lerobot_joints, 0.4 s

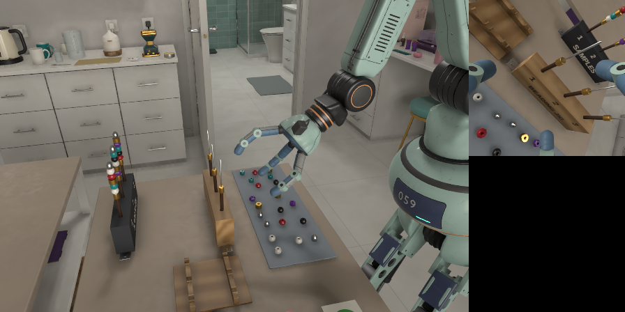R joints 13 11 142 -4 -34 77, 462 -107 163, 78 -16 -61, -2 -97 23, 110, tips 0 -65 146, 55 31 147, -54 31 146. Torso joints 254. Base. Camera 816 456 562, -41 -78 -48, -88 48 -3
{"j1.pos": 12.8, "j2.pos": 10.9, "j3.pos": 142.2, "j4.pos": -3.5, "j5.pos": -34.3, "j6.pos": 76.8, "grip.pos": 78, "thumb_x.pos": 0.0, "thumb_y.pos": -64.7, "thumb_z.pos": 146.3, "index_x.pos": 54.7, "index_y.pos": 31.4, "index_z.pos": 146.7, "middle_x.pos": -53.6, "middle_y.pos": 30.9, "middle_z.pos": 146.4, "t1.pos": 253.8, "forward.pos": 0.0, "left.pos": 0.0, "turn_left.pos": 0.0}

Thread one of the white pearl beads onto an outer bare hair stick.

{"j1.pos": 9.5, "j2.pos": 10.7, "j3.pos": 137.8, "j4.pos": -2.1, "j5.pos": -19.1, "j6.pos": 46.6, "grip.pos": 56, "thumb_x.pos": 0.0, "thumb_y.pos": -53.1, "thumb_z.pos": 146.4, "index_x.pos": 38.6, "index_y.pos": 22.0, "index_z.pos": 146.9, "middle_x.pos": -37.3, "middle_y.pos": 21.2, "middle_z.pos": 144.6, "t1.pos": 253.8, "forward.pos": 0.0, "left.pos": 0.0, "turn_left.pos": 0.0}
